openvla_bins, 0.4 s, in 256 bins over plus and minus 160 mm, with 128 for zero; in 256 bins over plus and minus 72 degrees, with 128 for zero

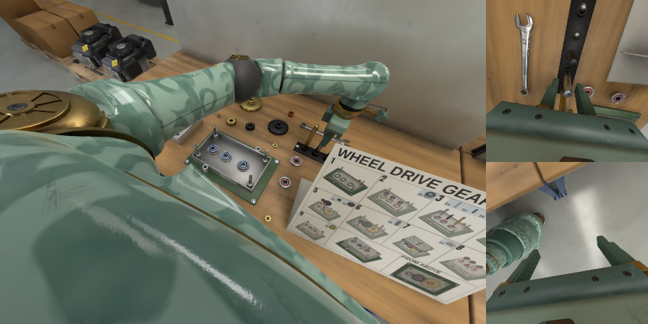R 445 512 179, 1 50 86, 77 55 -32, 110. L 282 -78 552, 0 50 87, -54 73 -42, 32. Base. Head 40 60. Camera 540, 0 -50 -87

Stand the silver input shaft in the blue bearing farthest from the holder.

128 128 128 128 128 128 255 128 127 126 128 128 128 0 128 128 128 128 128
